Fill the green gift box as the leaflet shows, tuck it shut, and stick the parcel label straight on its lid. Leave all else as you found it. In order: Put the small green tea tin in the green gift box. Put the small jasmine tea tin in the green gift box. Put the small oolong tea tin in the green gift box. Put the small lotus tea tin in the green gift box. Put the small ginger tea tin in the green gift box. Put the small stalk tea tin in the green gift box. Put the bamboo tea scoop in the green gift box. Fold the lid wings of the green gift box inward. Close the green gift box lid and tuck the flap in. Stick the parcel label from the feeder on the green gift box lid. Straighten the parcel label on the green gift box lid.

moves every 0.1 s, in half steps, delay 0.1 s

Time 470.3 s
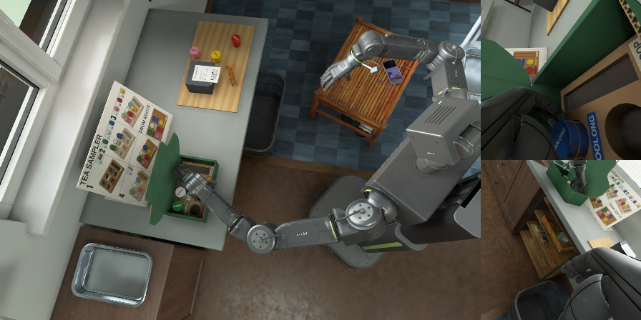C572 R569782419500600500405500468081t513490603i518589604m503590605r489590602l476588586e661760425 L413801333460591485536500407048t512491605i520431605m505431605r492466554l482467549e494754269

L529446513502496496500r500500501
L546438525503494494500l501500501
L557432536505494494500
L565430549505492492500e494476501
L568430557505492492500
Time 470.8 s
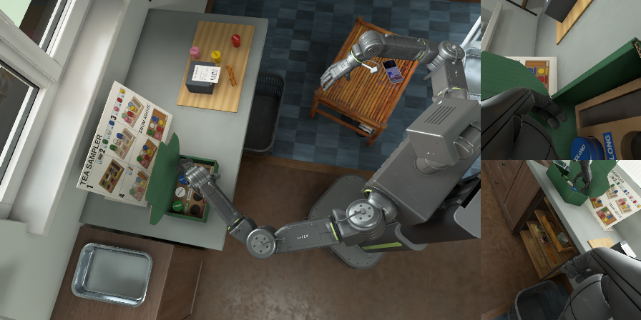C572 R569782419500600500405500468081t513490603i518589604m503590605r489590602l476588586e661760425 L421789338464592485539501408048t512491605i520431605m505431605r492466555l482468550e493750266

L568430565505492492500
L561438567505494494500
L543456547502496496500
L524478525
hold
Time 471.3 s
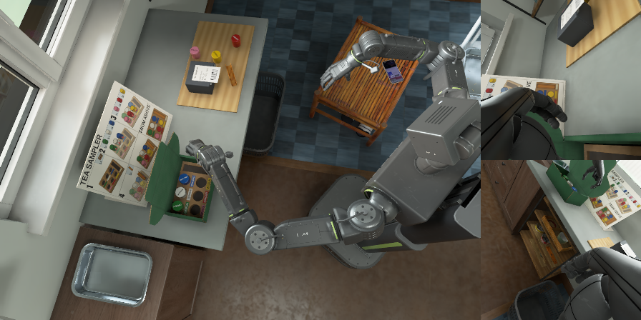C572 R569782419500600500405500468081t513490603i518589604m503590605r489590602l476588586e661760425 L433776350468594486544502410048t512491605i520431605m505431605r492466555l482467550e492747271

hold
hold
hold
B506502493
B515506481
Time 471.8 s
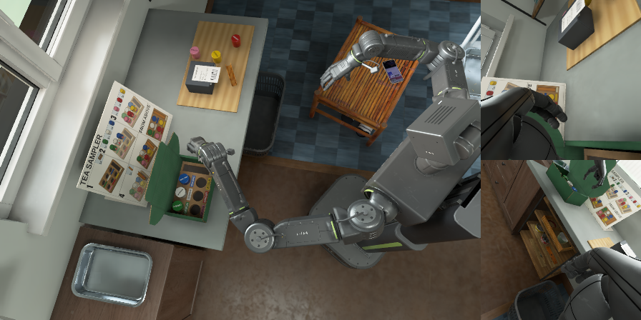C572 R570782419500600500405500468081t513490603i518589604m503590605r489590602l476588586e661760425 L434776352468594487543502410048t512491605i520431605m505431605r492466555l482467550e491747272

B526509468
B536512457
B544515447
B549517440
B553517435
